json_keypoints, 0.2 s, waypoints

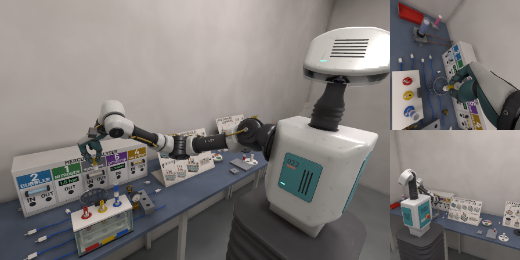R 437 -595 321, -12 -9 -99, 73 -69 -3, 7, tips 15 34 124, 24 55 126, 6 58 125, -10 43 56, -22 42 51. Base. Camera 544 124 685, -62 -72 -33, -77 63 7
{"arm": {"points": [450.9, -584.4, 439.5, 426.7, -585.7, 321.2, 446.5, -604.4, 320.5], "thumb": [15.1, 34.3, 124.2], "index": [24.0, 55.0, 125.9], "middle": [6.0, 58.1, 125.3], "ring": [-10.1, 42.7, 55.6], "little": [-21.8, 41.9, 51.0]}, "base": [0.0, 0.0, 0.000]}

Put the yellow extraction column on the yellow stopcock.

{"arm": {"points": [451.5, -584.8, 439.1, 430.0, -588.5, 320.7, 444.5, -602.2, 320.2], "thumb": [16.0, 46.0, 120.4], "index": [22.5, 48.7, 123.7], "middle": [6.4, 52.3, 123.4], "ring": [-10.6, 42.1, 56.0], "little": [-21.2, 41.1, 51.4]}, "base": [-0.2, -0.2, 0.024]}
